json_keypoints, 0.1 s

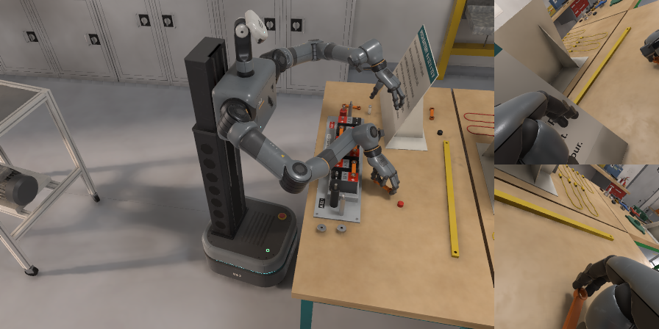R 622 -58 34, 0 1 -100, 84 -54 0, 80, tips 17 -1 124, 28 94 125, 6 97 124, -13 41 60. L 560 251 201, 0 0 -100, -94 34 0, 96, tips 17 13 122, 29 -106 123, 6 -107 125, -13 -41 67. Base. Camera 624 -1269 1229, -31 66 -68, 93 37 -7
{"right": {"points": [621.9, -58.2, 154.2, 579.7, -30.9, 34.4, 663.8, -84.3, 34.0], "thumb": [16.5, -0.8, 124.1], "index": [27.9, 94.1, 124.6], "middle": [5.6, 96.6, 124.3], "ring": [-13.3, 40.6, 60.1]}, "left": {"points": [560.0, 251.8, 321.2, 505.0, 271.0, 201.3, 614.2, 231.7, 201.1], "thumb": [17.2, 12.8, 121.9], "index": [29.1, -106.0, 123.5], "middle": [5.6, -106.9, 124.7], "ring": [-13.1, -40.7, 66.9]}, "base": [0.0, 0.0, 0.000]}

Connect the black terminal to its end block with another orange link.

{"right": {"points": [612.3, -65.1, 204.0, 573.3, -46.9, 84.2, 650.7, -82.1, 83.9], "thumb": [17.8, 13.0, 125.6], "index": [28.0, 86.8, 125.2], "middle": [5.6, 89.0, 124.5], "ring": [-13.3, 41.6, 57.1]}, "left": {"points": [559.4, 251.8, 321.5, 504.6, 270.9, 201.5, 613.8, 231.7, 201.4], "thumb": [16.9, 12.5, 122.3], "index": [29.0, -106.0, 123.8], "middle": [5.6, -107.3, 124.6], "ring": [-13.2, -40.7, 67.0]}}
